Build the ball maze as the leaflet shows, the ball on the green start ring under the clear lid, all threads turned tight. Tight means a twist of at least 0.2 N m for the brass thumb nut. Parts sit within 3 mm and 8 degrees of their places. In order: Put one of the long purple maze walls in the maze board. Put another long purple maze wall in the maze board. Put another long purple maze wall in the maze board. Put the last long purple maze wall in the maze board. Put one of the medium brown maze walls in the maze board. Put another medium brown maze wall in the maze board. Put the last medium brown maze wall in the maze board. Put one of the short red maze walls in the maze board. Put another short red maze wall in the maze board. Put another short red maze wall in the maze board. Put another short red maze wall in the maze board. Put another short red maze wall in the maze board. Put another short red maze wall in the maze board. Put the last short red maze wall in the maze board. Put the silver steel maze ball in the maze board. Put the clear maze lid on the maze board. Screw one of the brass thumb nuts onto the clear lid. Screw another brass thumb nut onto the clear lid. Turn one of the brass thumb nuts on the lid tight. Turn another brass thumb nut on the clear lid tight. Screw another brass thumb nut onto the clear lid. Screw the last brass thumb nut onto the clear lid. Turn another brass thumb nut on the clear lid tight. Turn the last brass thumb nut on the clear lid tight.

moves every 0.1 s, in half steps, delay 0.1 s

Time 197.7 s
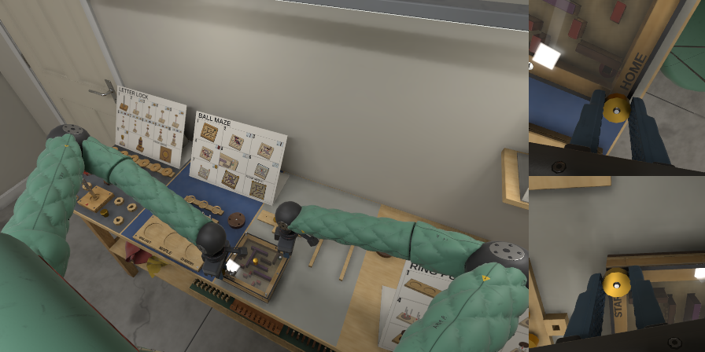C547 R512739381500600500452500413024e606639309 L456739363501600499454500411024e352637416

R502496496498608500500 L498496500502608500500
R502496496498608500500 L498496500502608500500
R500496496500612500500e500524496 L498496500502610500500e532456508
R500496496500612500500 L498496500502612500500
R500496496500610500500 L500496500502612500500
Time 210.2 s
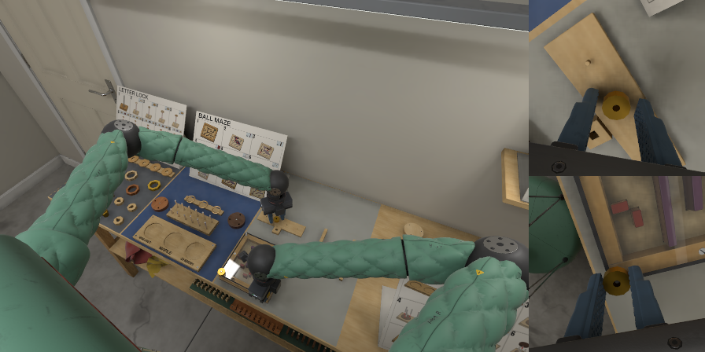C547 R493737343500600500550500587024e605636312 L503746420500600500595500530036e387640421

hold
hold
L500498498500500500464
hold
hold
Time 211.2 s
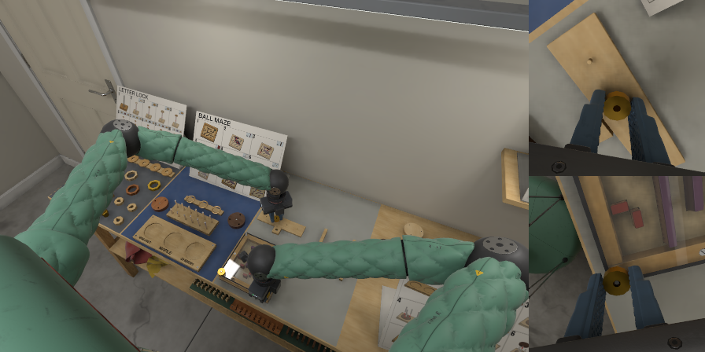C547 R493737344500600500550500587024e605636312 L503741420500600500595500530024e386639421

L493402485500494500500e492454501
L468398470500476500500e464452500
Re500508498 L437422452500456502500e440466496
L410450440500438502500e420484493
L400476435498432500500e417494486
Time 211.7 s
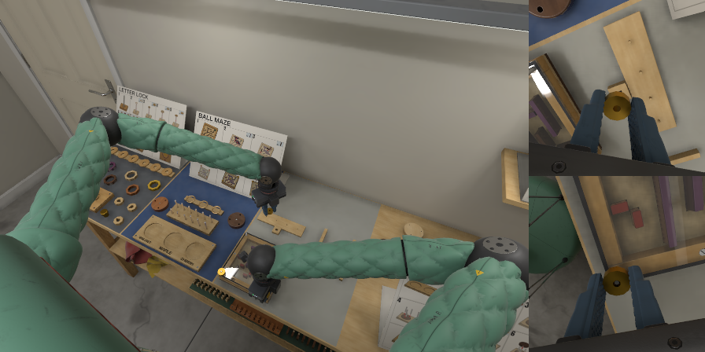C547 R493737344500600500550500587024e605636312 L489721409500600501579500561024e372627420

L404502437498436500500
L421516447500446500500
L450522465500464502500
L473522480498480502500
L493512491
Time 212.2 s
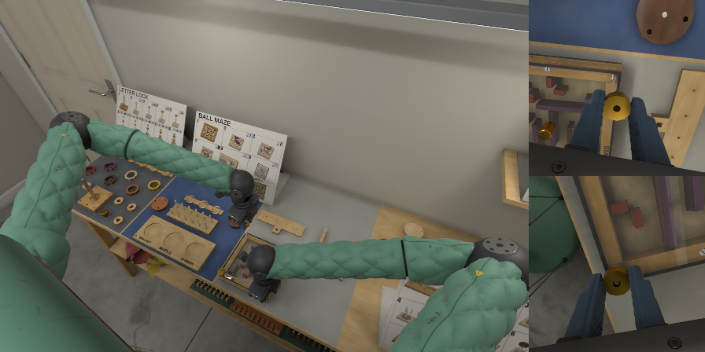C547 R493737344500600500550500587024e605636312 L475725400500600500555500584024e357630417

L498504496500498500500
hold
hold
L502516498
L502534498
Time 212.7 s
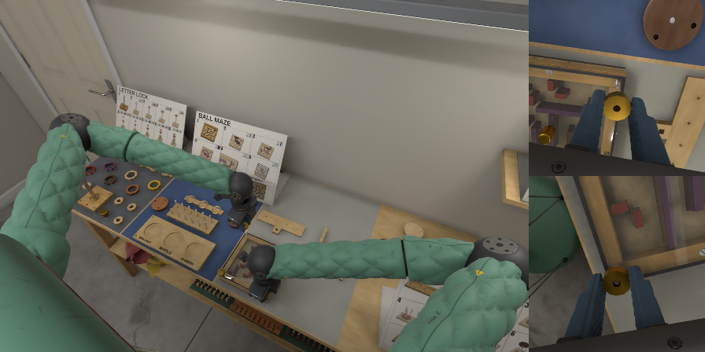C547 R493737344500600500550500587024e605636312 L475727400500600500554500584024e357631417

L502538498
L502528498
L500518496
L500510496
L500508498
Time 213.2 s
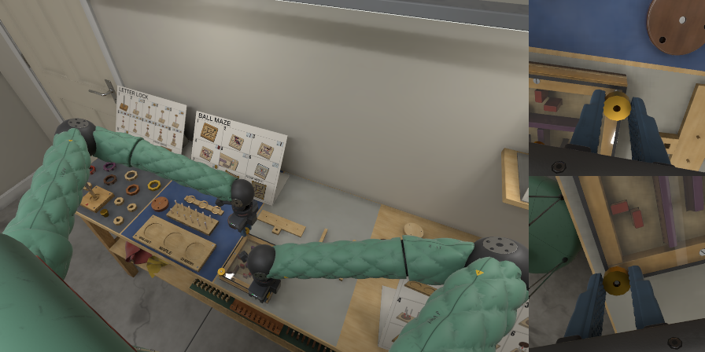C547 R493737344500600500550500587024e605636312 L475735400500600500554500584024e358635417

L500510498
L500510498
L502508498e516504503
L502506496
L500502496
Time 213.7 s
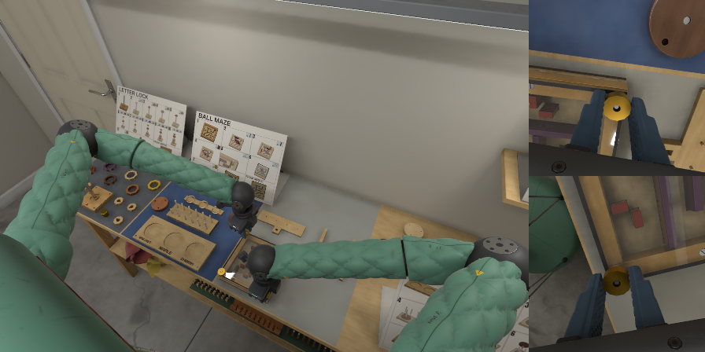C547 R493737344500600500550500587024e605636312 L475738400500600500554500584024e359636418

hold
hold
R500504498500544500500 L502502498502546500500
R500504498500590500500 L502502498502590500500e514488505
R500504498500612500500 L502502498500614500500
R500504498500614500500 L502502498500616500500e516482505
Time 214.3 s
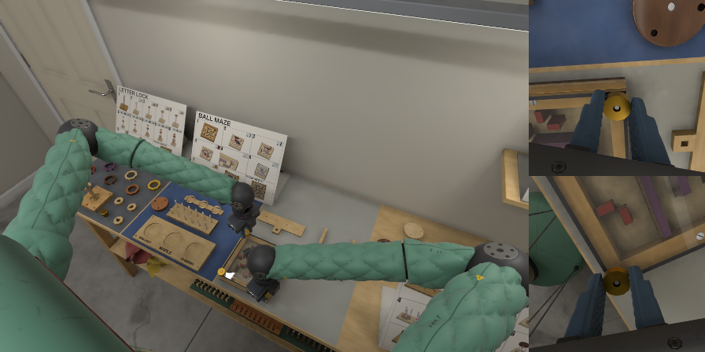C547 R493737343500600500580500561024e606643309 L475738400500600500582500557024e360634418

R500504498500616500500 L500502498500616500500
R500504498500614500500 L500502498500614500500e516482505
R500504498500614500500e506552476 L500500498500614500500
R500502498500614500500 L502500498500614500500
R500502498500614500500 L502500498500614500500
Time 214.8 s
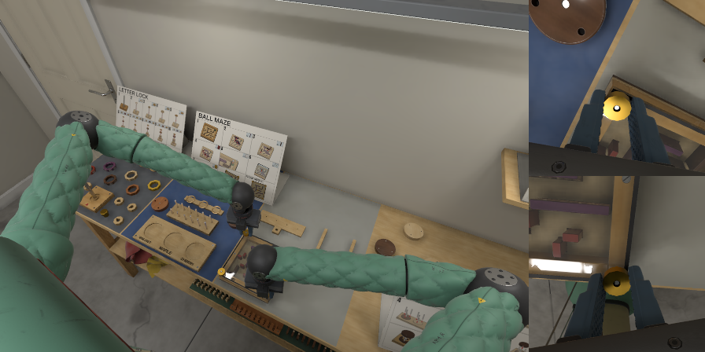C547 R493738343500600500590500456024e608656303 L475738400500600500587500450024e363628419

R500502498500616500500 L500500498500616500500e516488503
R500502498500614500500 L500500498500614500500
R500502498500616500500 L502500498500616500500e522484503
R500502498500616500500 L502500498500614500500
R500502498500616500500e496552476 L502500498500614500500e520486503
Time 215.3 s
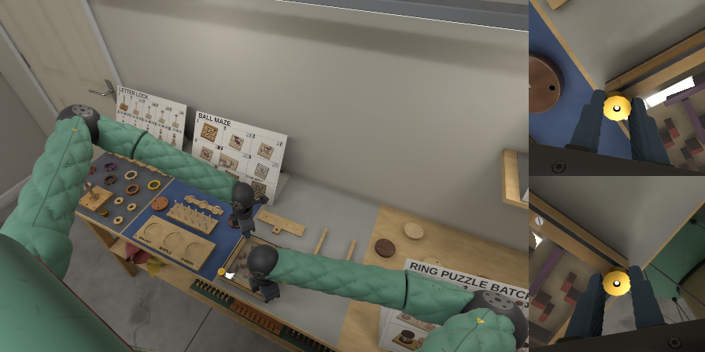C547 R493738344500600500508500400024e608670296 L475738400500600500502500400024e365623419

R500502498500614500500 L500500498500614500500
R500502498500614500500 L500500498500614500500e520482503
R500502498500614500500 L500500498500612500500
R500502498500616500500 L502500498500614500500e520484503
R500502498500614500500 L502500498500614500500
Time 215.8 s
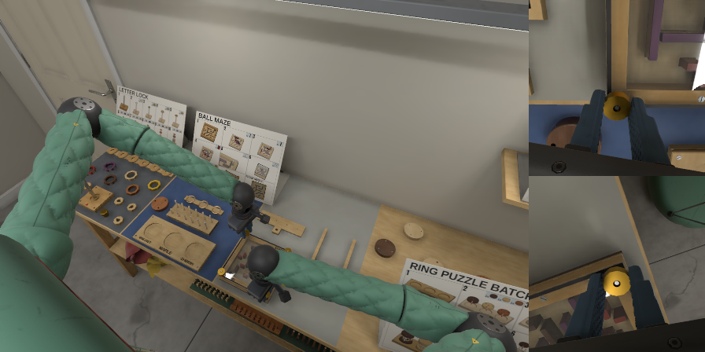C547 R493738344500600500420500440024e606683289 L475738400500600500416500446024e368618419

R500502498500614500500 L502500498500614500500e518488503
R500502498500614500500 L500500498500612500500
R500502498500616500500 L500500498500614500500e520488501
R500502498500616500500 L500500498500614500500
R500502496500614500500e478556474 L502500498500612500500e520488501
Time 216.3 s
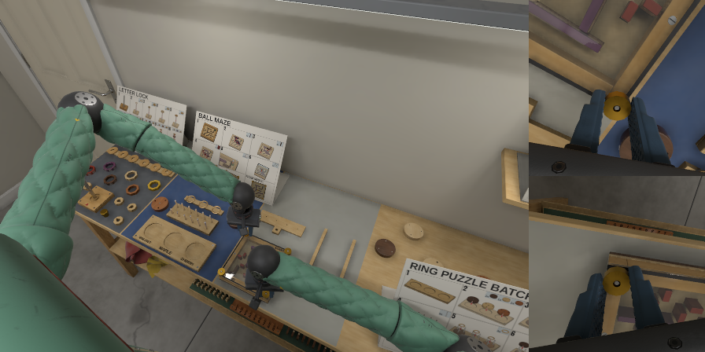C547 R493738344500600500407500537024e601698282 L475738400500600500410500543024e371614419

R500502498500616500500 L502500498500616500500
R500502498500614500500 L502500498500616500500e522488501
R500502498500614500500 L502500498500614500500
R500502498500608500511 L502500498500606500511e520492501
R500502498500570500500 L502500498500568500500
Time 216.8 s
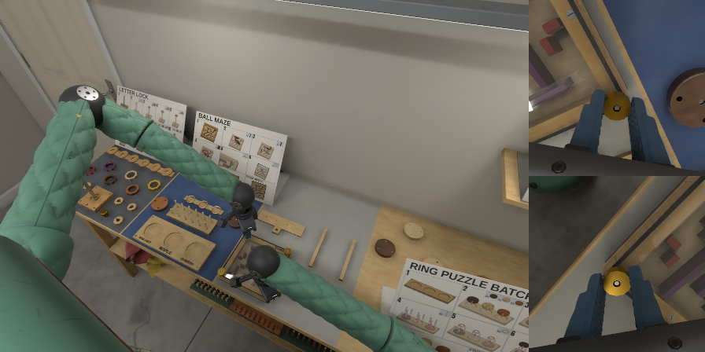C547 R493738344500600500472500596024e593713275 L475738400500600500480500598024e374609419

R500502498500530500500 L502500498500528500500
hold
R498496496500494500500 L498496496500492500500e498516502
R498496496500456502500 L498496496500456500500e478548502
R500496498500416500500 L498496496500416500500
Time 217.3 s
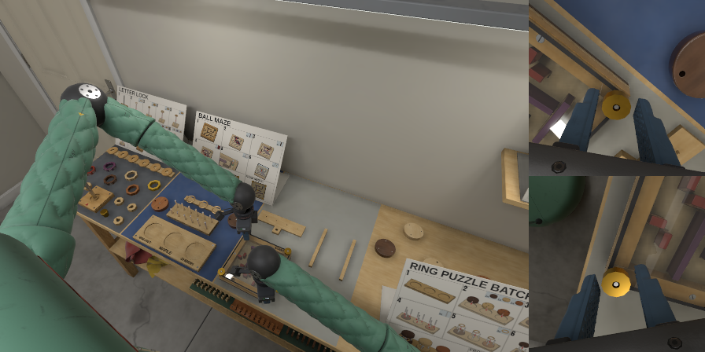C547 R493738343500600500489500599035e593714275 L475738400500600500496500600035e372612419

R500498498500390500500 L498498498500390500500
R500498498500384500500e536430531 L500496498500384500500
R500498498500384502500 L500500498500384500500
R500496498500386502500 L502498498502386500500e498522502
R500498496500384500500 L500498498502384500500
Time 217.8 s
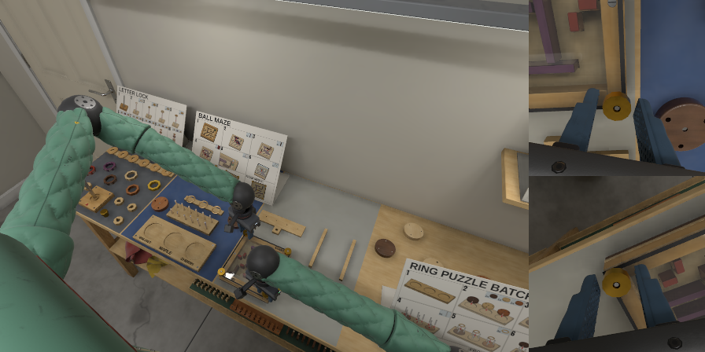C547 R493738344500600500407500537035e601698283 L475738400500600500410500544035e368619419

R500496496500382500500 L500496496500382500500e500522500
R500498498500382500500e520440527 L500498496500382500500
R500498498500386502500 L500496498500386500500
R502496498500386502500 L500496498500386500500
R500498496500384500500 L498500496500382500500
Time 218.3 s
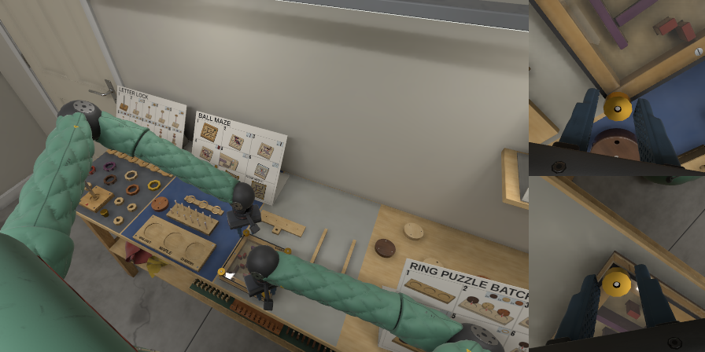C547 R493738343500600500421500439035e606683289 L475738400500600500417500445035e365624419

R500496498500382500500 L500498498500382500500e498528500
R500496498500384500500 L500498498500384500500
R500498498500386500500e508444527 L502498498500386500500e502524500
R500498498500384500500 L502496496500384500500
R500496498498382500500 L500496496500382500500e498522500
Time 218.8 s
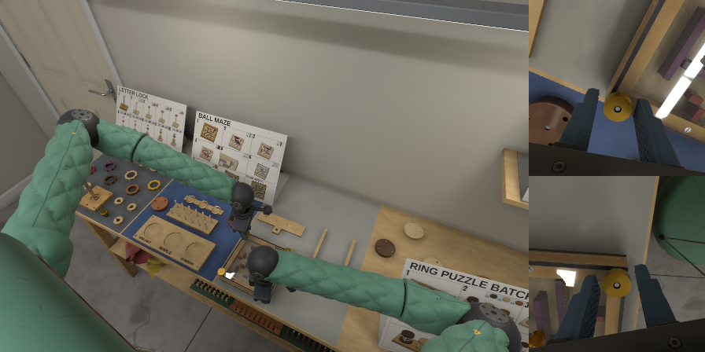C547 R493738344500600500503500400035e608669297 L475738400500600500496500400035e362630419

R500496496498382500500e504446524 L500498496500382500500
R500498496500384502500 L500498498500384500500
R500496498500384502500 L500496498500384500500
R500500496500386500500 L498500496500386500500e496532498
R500496498500386500500 L500496498500386500500
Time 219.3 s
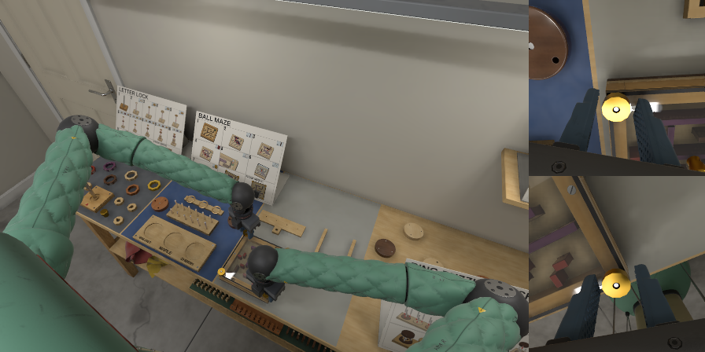C547 R493738343500600500592500462035e608656303 L475738400500600500589500455035e359635418

R500498498500382500500e494442528 L502496498500382500500e500526498
R500498498500388500500 L502498498500386500500
R500496498500406500500 L500498496500404500500e502524498
R500498496500428500465 L500498496500428500465
R500498498500456500500 L500498496500458500500
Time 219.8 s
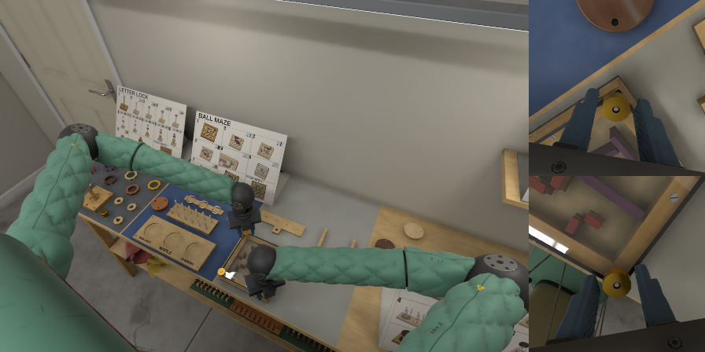C547 R493738344500600500590500544035e606643309 L475738400500600500593500538035e357640417

R502500496
hold
R500500498500500500500 L502500498500500500500
hold
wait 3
R500500498500546500500 L502500498500546500500e512490505
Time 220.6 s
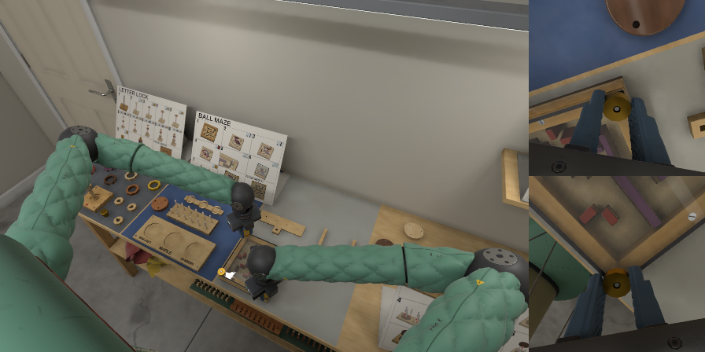C547 R493738344500600500583500556024e606642309 L475738400500600500587500550024e357641417

R500500498500590500500 L502500498500590500500
R500498496500612500500 L502500498502610500500e520484505
R500498498500614500500 L502498498500612498500
R500498498500614500500 L500498498500614500500e520480505
R500498498500612500500 L500498498500614500500
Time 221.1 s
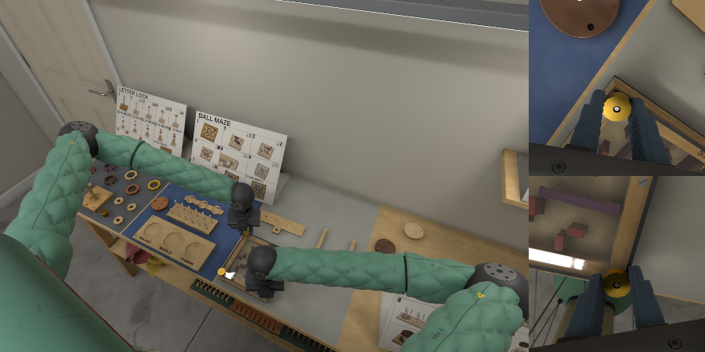C547 R493738344500600500598500478024e608655304 L475738400500600499596500472024e359636418

R500498498500612500500 L502498498500614500500e522482505
R500498498502614500500 L502498498502614500500
R500498498502614500500e502548474 L502498498500614498500e518482505
R500498498500614500500 L500498498500614498500
R500498498500612500500 L500498498500614500500e518480505
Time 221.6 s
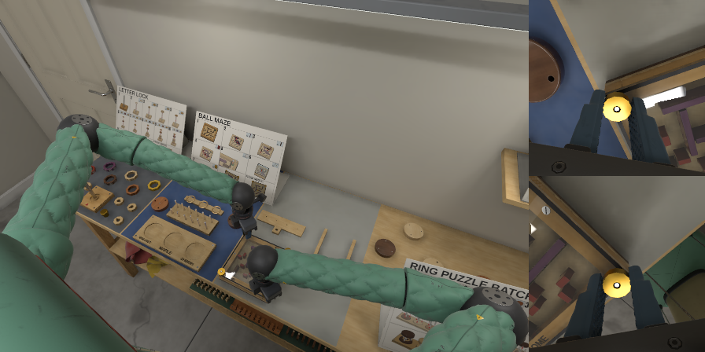C547 R493738344500600500533500406024e608668297 L475738400500600499528499404024e362630419

R500498498502612500500 L500498498500612500500
R500498498502614500500e497532482 L502498498502612500500e522484503
R500498498500614500500e492550473 L502498498502614500500
R500498498500614500500 L500498498500614500500
R500498498502612500500 L502498498500610500500e520486503
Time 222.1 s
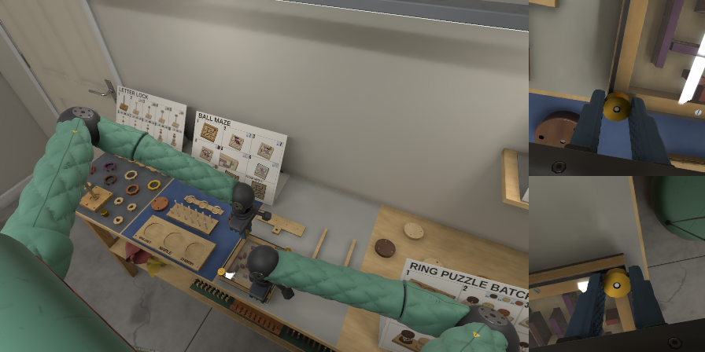C547 R493738343500600499437500422024e606681291 L475738400500600500433500426024e365625419

R500498498502612500500 L500498498500610500500
R500498498500614500500 L502498498500614500500e522484503
R500498498500614500500 L500498498500614500500
R500498498500612500500 L502498498500612498500e518482503
R500498498500614500500 L500498498500614498500
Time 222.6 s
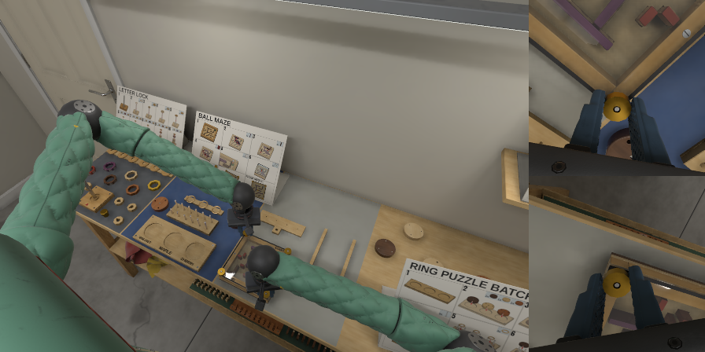C547 R493738343500600500402500522024e602696283 L475738400500600499404500526024e368620419

R500498498500612500500 L502498498502612500500
R500498498500612500500e476556476 L502498498500612500500e518490501
R500498498500610500500 L502498498500610498500
R500498498502614500500 L502498498500612498500e518486501
R500498498500606500511 L500498498500606500511
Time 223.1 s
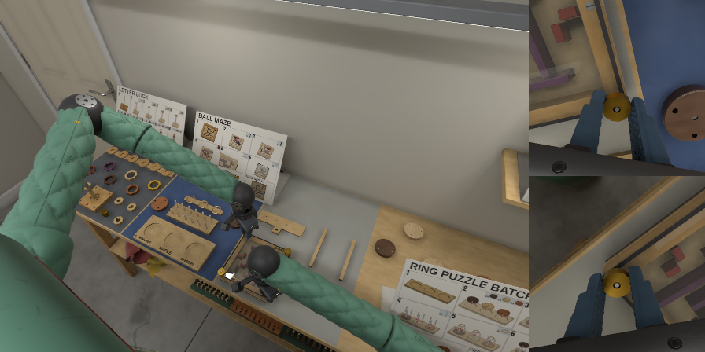C547 R493738344500600500466500594024e595711276 L475739400500600500469500595024e370616419

R500498498500570500500 L502498498500570500500
hold
hold
R500498496500500500500
hold
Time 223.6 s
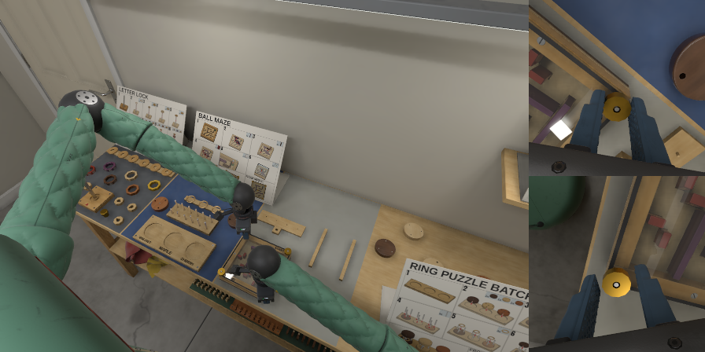C547 R493738344500600500496500600035e591715273 L475739400500600500500500600035e371614420

R500498498500492500500 L500496496500492500500
R498498498500452500500 L500496496502454500500
R500498498502410500500 L500496496502412500500e500516502
R500496498502390500500 L498496498500390500500
R500496496500386500500 L498498498500384500500e494520502
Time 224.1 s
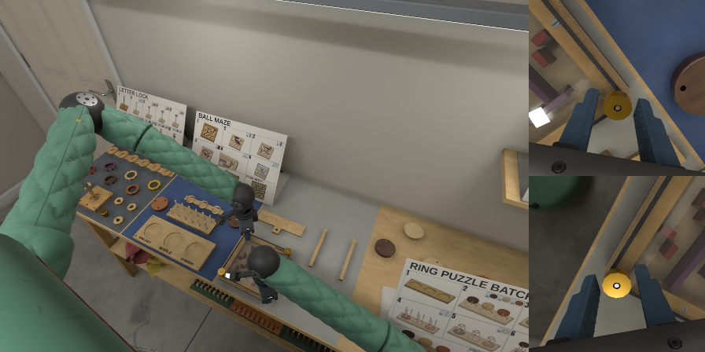C547 R493739344500600500447500585035e596707277 L475738400500600500451500587035e370616420

R500496498500382500500 L500498498500382500500
R500498498500384500500 L502496498500384500500e498520502
R500498498500384502500 L500498496500384500500
R500496496500382502500 L500498496500382500500e500526500
R500498496500384500500e522444532 L498498496500384500500
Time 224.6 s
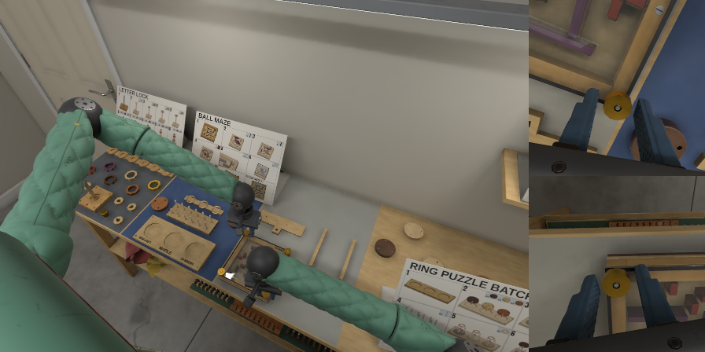C547 R493738344500600500400500507035e603692285 L475738400500600500401500511035e367621419

R500496498500384500500 L500496498500382500500
R500494500500384500500 L500494498500382500500
R500498496500384500500e507470513 L498500496500384502500e500526500
R500498496500384500500e512442527 L500498498500384500500
R500498496498382500500 L502498498500382500500
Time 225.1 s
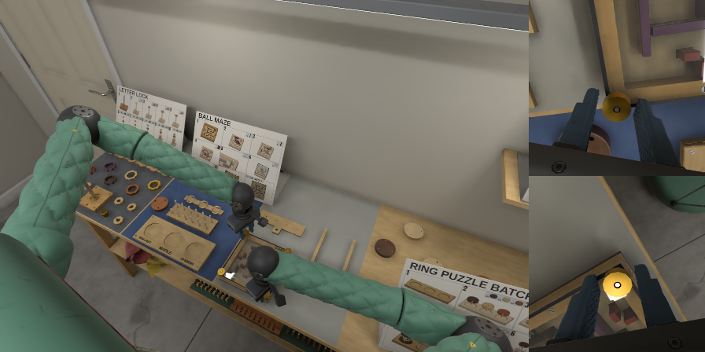C547 R493739343500600500453500412035e607679292 L475738400500600500450500413035e364626419

R500496500500384500500e506454522 L500498498500384500500e498526500
R500498498500386502500e507448520 L500496498500386500500
R500498496500386502500 L500496496500386500500
R502494498500384500500 L500496496500384500500e500528498
R500498498500384500500 L500498496500384500500
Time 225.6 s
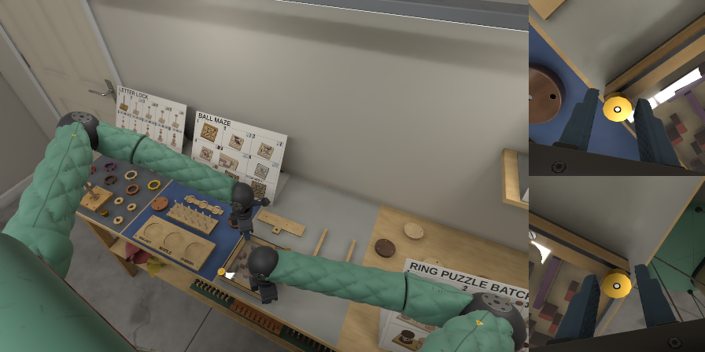C547 R493739343500600500552500415035e608663299 L475738400500600500549500413035e361632418

R500496498500382500500 L500498498500382500500e502524500
R500500496500384500500 L500500498500384500500
R500496498500386500500e496448526 L502496498500386500500e500524498
R502494500500384500500 L502494498500386500500
R500498496500388500500 L500498496500388500500e502524498
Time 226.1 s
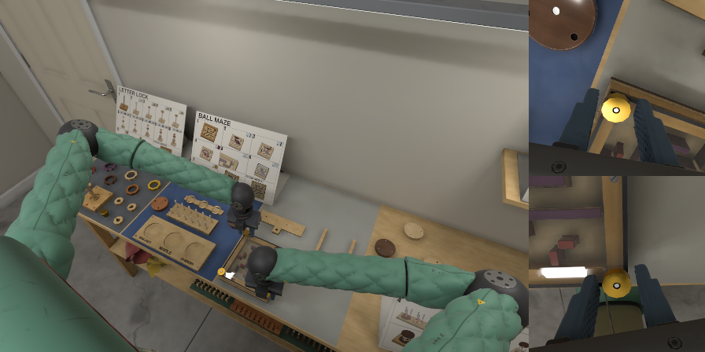C547 R493738344500600500600500492035e607649306 L475738400500600500599500488035e358637417

R500500496500406500500 L500500496500404500500
R500496498500432500465 L502496498500430500465
R500498498500460500500 L500498498500460500500
R500500496500484500500
L502498498502498500500
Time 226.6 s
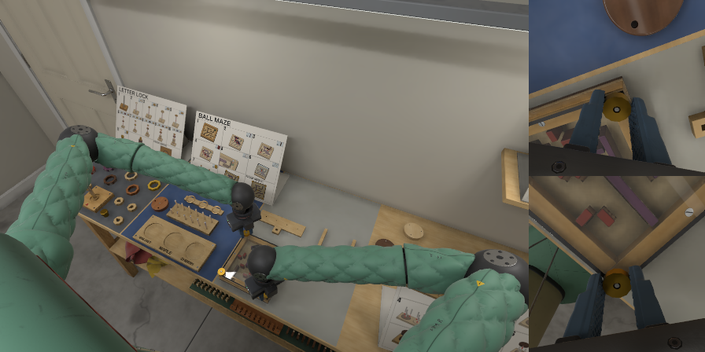C547 R493738344500600500585500553024e606643309 L475739400500600500587500550024e357641417

hold
hold
hold
hold
R500500496500544500500 L502498498500544500500e512490505
R500500496500590500500 L502498498500590500500
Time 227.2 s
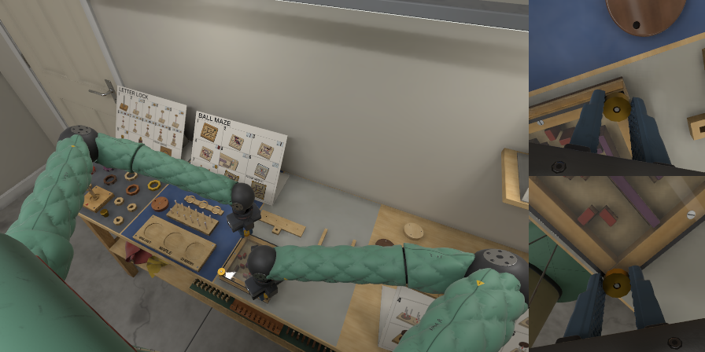C547 R493738344500600500593500536024e607644308 L475739400500600500595500532024e358640417

R500500496500612500500e507550478 L502498496500612500500e516482503
R500500496500612500500 L502498498500612500500
R500500496500616500500 L500498498500614500500e518480505
R500500496500614500500 L500498498500612500500
R500500496500616500500 L500498498500616500500e518480505
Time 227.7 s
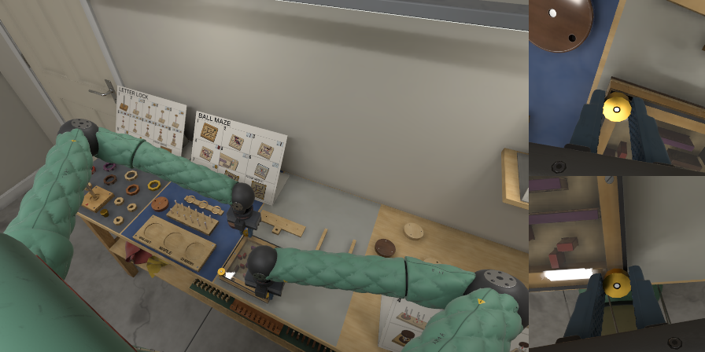C547 R493739344500600500586500449024e608657302 L475739400500600500584500446024e360635418

R500498496500616500500 L500498498500614500500
R500498496500614500500 L500498498500614500500e516480505
R500498498500612500500e498550476 L500498498500612500500
R500498498500612500500 L500498498500612500500
R500498498500614500500 L500498498500612500500
